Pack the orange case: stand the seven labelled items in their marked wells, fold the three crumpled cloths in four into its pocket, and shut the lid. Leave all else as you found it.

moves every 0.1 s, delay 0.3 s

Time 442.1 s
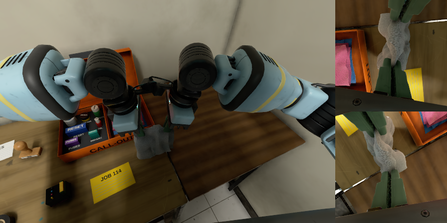C549 R499594313473596501487496599003e589562300 L481596310516598507513505401003e401549284 E494549

R480502507503490500500 L480501500502490501500
R483502506503491500500 L483501500502491501500e487496491
R487501505502493500500 L488501500502493500500
R492500504501496500500 L491500500501495500500
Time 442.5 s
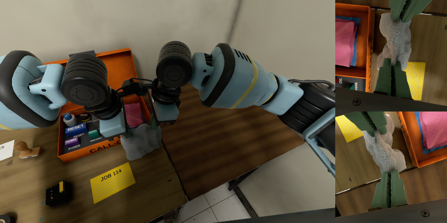C549 R489595315474596500469492595003e579561303 L472596310513598513530508405003e393549279 E494549

R496500502501498500500 L495500500
hold
hold
hold
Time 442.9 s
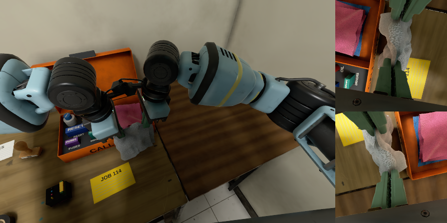C549 R484595317473596499461490591003e573561304 L467597310512598516539510408003e388548276 E494549

hold
hold
hold
hold
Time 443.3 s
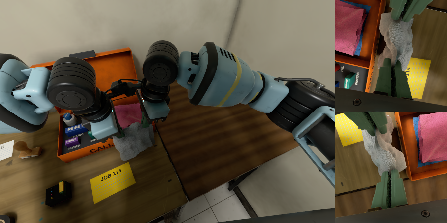C549 R483595317473596500461489591003e573561304 L467597310512598516539510408003e388548275 E494549

hold
hold
hold
hold
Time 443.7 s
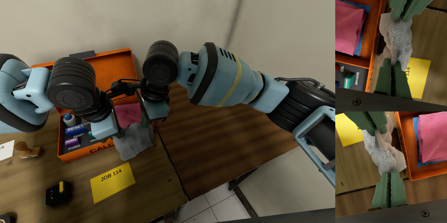C549 R483595317473596500461489591003e573561304 L467597310512598516539510408003e388548275 E494549

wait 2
R500502503 L499501502501500501500
R499505506501501500500 L498503505
R498507509502501500500e499498501 L497505508502500501500
R497509512503500500500 L496507511
R497509513 L495508512502500500500
R497510512502501500500 L495508512502500501500
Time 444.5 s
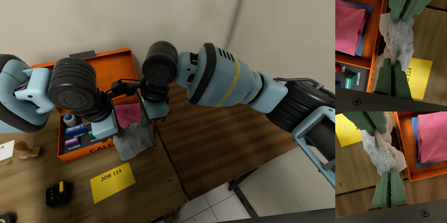C549 R483596318473596500461489591003e572561304 L466597311511598517539511409003e388548275 E494549

R496510512502501500500 L495508512502500501500
R496510513502500500500 L495509511
R496510513502500500500 L494509512502500501500
R497510513502501500500 L494509512
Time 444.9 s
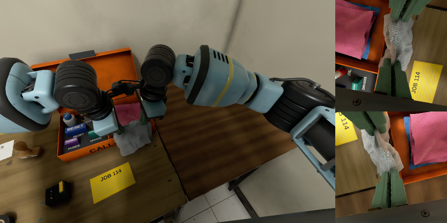C549 R481599323472596503461486591003e571561304 L464600316510598520539514409003e388550275 E494549

R497509513502501500500 L495508512502500501500
R496508514502500501500 L494507513
R496508514502500501500 L494506513502500501500
R496507515502501500500 L494506513
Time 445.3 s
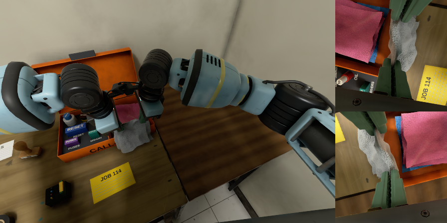C549 R479603328472596505461484591003e569562304 L462604321509597522539517409003e388552275 E494549

R496505515503501500500 L494505514502500501500
R495504515 L493504515502500501500e501498501
R495505516503500500500 L493503515502500501500
R495504516503500501500 L493503515503500501500
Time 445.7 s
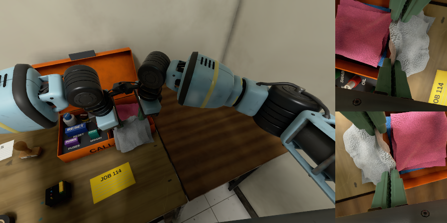C549 R476606334470595507462481590003e566564304 L460607327508597524539519410003e389553275 E494549

R496504516503501501500 L493504514503500502500
R496504516503501501500 L493503514503500502500
R496505516503500500500 L494503514503500501500
R496505515503500500500 L493504514503500501500
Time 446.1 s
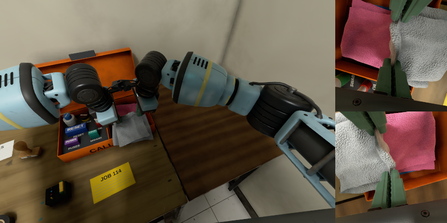C549 R474608340469595511461477589003e562564303 L457609333507596527538523411003e389553276 E494549

R496505516503501501500 L493504515
R496505516503501501500 L493504514502500501500
R496505516503501501500 L493505514503500502500
R496506515503501500500 L493506514503500502500
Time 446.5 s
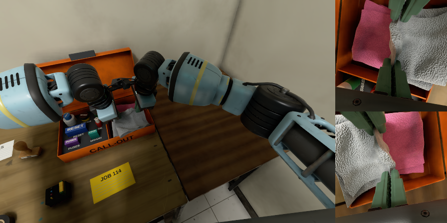C549 R471610346468594514462474589003e558564303 L455610339505595532538527412003e390554276 E494549

R496507515503500500500 L493506514502500501500
R496507515503500500500 L493506513502500501500
R497506514503501501500 L494506511502500501500
R498506512 L495505510502500501500
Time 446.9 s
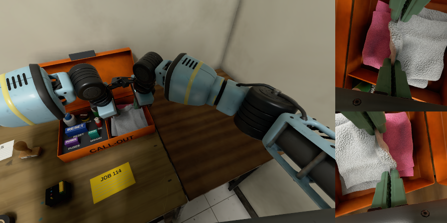C549 R468612352466592517463470588003e554564302 L452612345504594535537531413003e391555277 E494549

R499505509 L496504508
R500504507501501499500 L497503505501500501500
hold
hold
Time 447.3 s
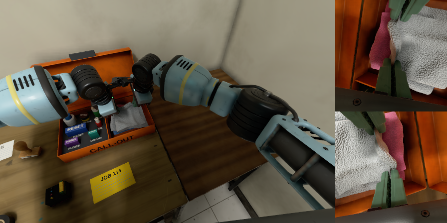C549 R466614357465591520463467587003e549565302 L450615350503593537537534413003e393557278 E494549

L499500500
hold
R500500500500500500500 L500500500
hold
hold
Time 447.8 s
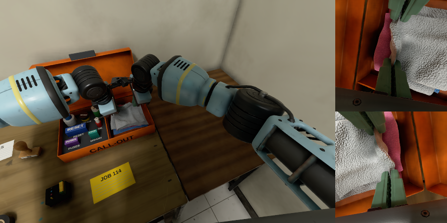C549 R466615359465591521463466587003e547565301 L449616352503592538537535414003e393557278 E494549

hold
R500500500
hold
hold
hold
R500500500500500500513 L500500500500500500513
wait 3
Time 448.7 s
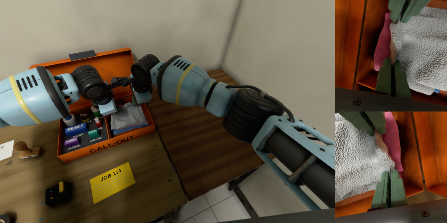C549 R466615359465591520463466587005e547565301 L449616352502592538537535414004e393557278 E494549

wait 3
R500500505501500500500 L498500504501500500500
R499501510502500500500 L495500508
R496499514503500501500 L493499511502500500500
R495495514503500501500 L493496513502500501500
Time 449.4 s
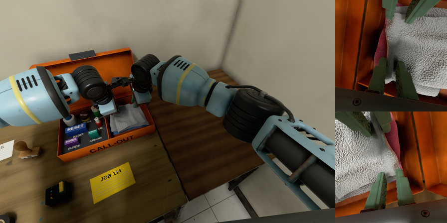C549 R466615359465591520463466587016e547565301 L449616352502592538537535414016e393557278 E494549

R497489509502500501500 L495490509
R500483503 L498485502
R502481499 L499483498
R503482497499501499500 L500483496499500500500
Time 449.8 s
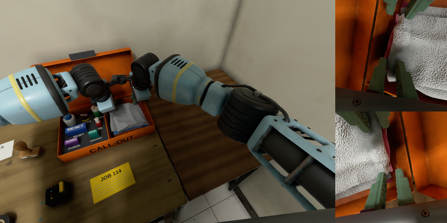C549 R464614364464590523463463585016e543563300 L447615356502592540537537415016e394557278 E494549

R506485494498501499500 L501485492498500499500
R509487491497500499500 L502487488497500499500
R511489489497500498500 L502488486496500500500
R511488489496500498500 L502488485495499500500
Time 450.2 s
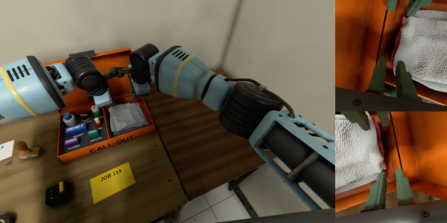C549 R465607364464590524464463585016e544560302 L446608356502592540537537414016e393554278 E494549

R510488488496500498500 L502489485495499499500
R510489489496500498500 L502489485496500499500
R509490490496500498500 L502489487496500499500e496491498
R509491491497500498500 L502491489496500499500
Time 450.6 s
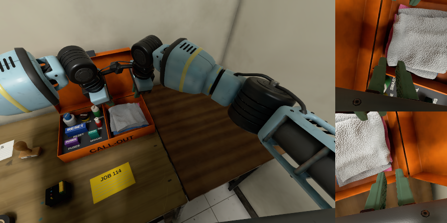C549 R469601360466592520463468587016e550559303 L447603350502594535537532413016e391551277 E494549

R506494493498500498500 L502494492497500500500
R504496496498500499500e503494501 L501496494
R502498498 L501498497499500500500
L500499499
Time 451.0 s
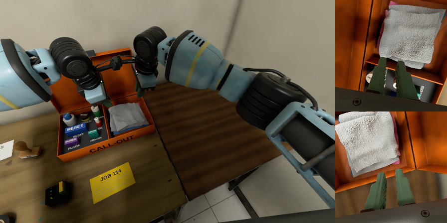C549 R473597355469594515462473589016e554557304 L448598344504596529538526411016e390548276 E494549

hold
R500500500
R501499499500501500540 L499499500500500500512
R507498498499502499540 L498494501
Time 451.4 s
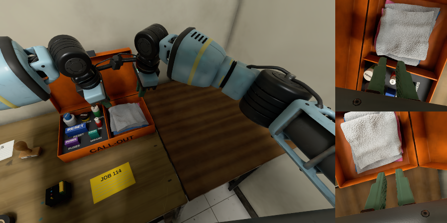C549 R474596354470594514462475589016e555556304 L448597343504596528538524411016e390547276 E494549

R515498498498504499540 L497487502501499501500
R525496497497507499540 L496478502502499503500
R532495495496509499500 L495471503502499503500
R535494494495509499500 L495469503502499503500
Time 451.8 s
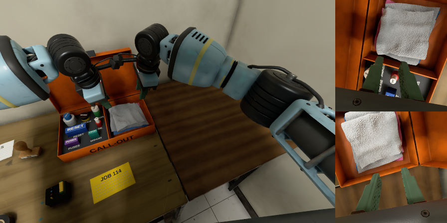C549 R476595354471595514463476590040e557556305 L448596343504596528538524411028e389547276 E494549

R535495494495510499500 L494469504502499503500
R534495494495510498500 L494470504502499503500
R534495493496509498500 L494470504502499504500
R534495492496509498500e529497496 L493472504502500504500e503482500
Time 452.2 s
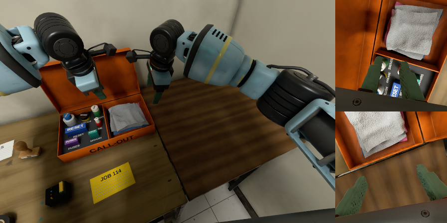C549 R488593352474596512474481595080e568556305 L446585344499595530538528412028e390542277 E494549

R534496491495509499500e529497495 L493475506502500503500
R534496490495509499500 L492478508502499503500
R533498489495509498500 L491481509502499503500
R533498488495509498500 L490482511502499503500
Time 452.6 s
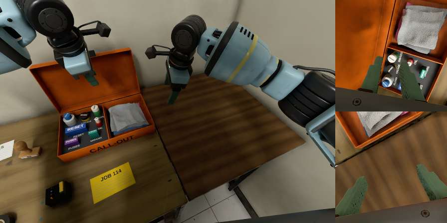C549 R503591349478597510488487598080e580556304 L443572346494594533537533413028e391535277 E494549

R533498487495509499500 L490484512502499503500
R532498486496509499500 L491487513502499503500
R532498486497509499500 L490489514501499503500
R531498485498510499500 L489494517501499502500
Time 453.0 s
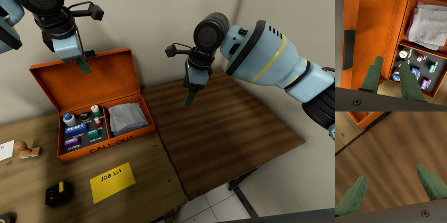C549 R518590344481598506501494600080e592556301 L439563350490593536537537415028e392531277 E494549

R531498484498510499500 L489497520501500502500
R527497485498509500500 L489500521501500502500
R523497487499508500500e523496486 L490502519
R517499490499506500500 L493503514501500501500
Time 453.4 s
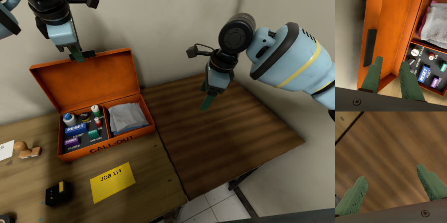C549 R532589338483598504516499599080e604557295 L435558356486592538537540416028e395528279 E494549

R512499494500504500500 L495501510
R506500497
R502500499
L500500500
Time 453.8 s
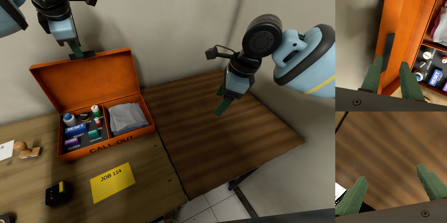C549 R542588333483598505528500596080e614556289 L431559364484591538536542416028e399529281 E494549

hold
L500501500
L500503501
L499504502
L499505503
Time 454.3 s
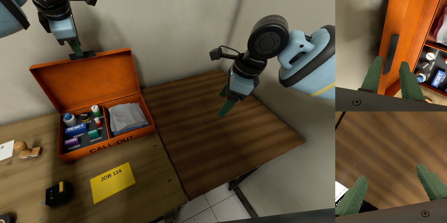C549 R544588332483598505529500596080e616556288 L430559365484591539536542417028e399529281 E494549

L499505502
L499505502
L499505502
L499505503
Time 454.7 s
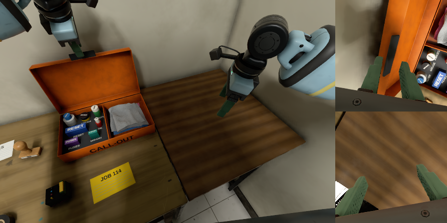C549 R544588332484598505529500596080e616556288 L430560366484591539536542417028e400529282 E494549

L499505503
L499505502
L499505502
L499505502
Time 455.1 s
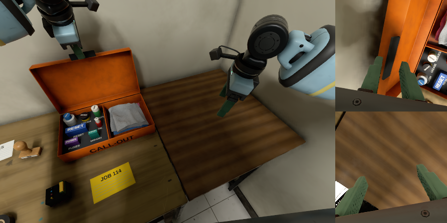C549 R544588332483598505529500596080e616556288 L429562367484591539536542417028e400531282 E494549

L499506503
L499505503
L499505502
L499505502e501498501
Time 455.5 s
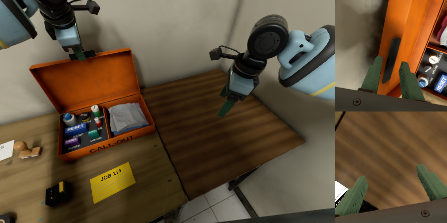C549 R544588332483598505529500596080e616556288 L429565368484591539536542417028e400532282 E494549

L499505502
L500503502
hold
hold
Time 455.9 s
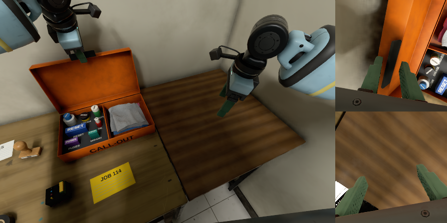C549 R544588332483598505529500596080e616556288 L428567369484591539536542417028e400532282 E494549

L500500499501500501500
L501499497
L502498495
L503497493501500501500
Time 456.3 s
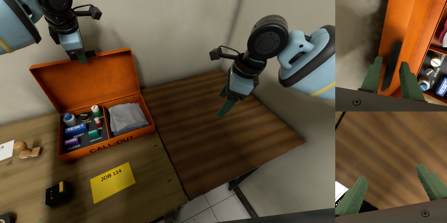C549 R544588332483598505529500596080e616556288 L428568370484591539536542417028e401532283 E494549

L504497491501500501497
L504498489501500501500
L505498488502500500500
L506499486502500500500
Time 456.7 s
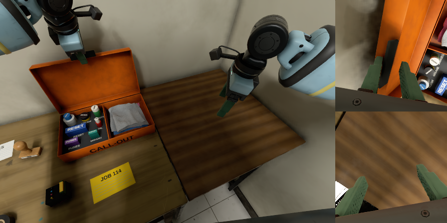C549 R544588332483598505529500596080e616556288 L429567368482590540535544417028e399532282 E494549

L506499485502500501500
L507499484502500501500
L507500484502500501497
L507500484502500501500
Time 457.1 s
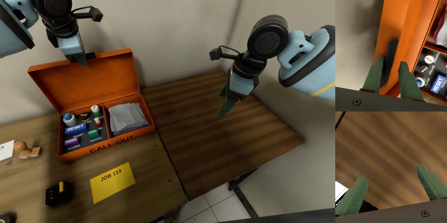C549 R544588332483598505529500596080e616556288 L431566362482589543535546419026e395532279 E494549

L507501483502500501500
L507502483503500501500
L507503484503500501500e494497495
L507504484503500502500e494498495
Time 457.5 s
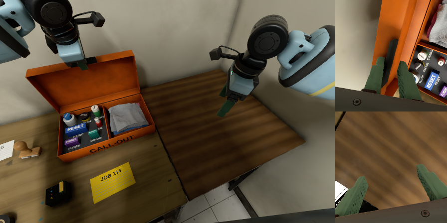C549 R544588332483598505529500596080e616556288 L434566355480587546534550420022e392532277 E494549

L507505484504500502497
L507505484504500501500
L507506485503500501500
L506507485503500502500
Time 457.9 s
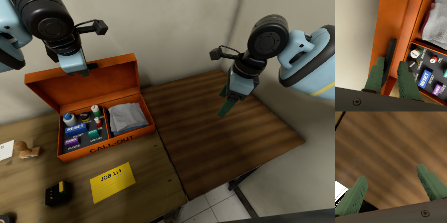C549 R544588332483598505529500596080e616556288 L438567348478584550533555423022e389532275 E494549

L506508485504500502500
L506508485504500501500
L506508485503500501500
L506508486503500502497
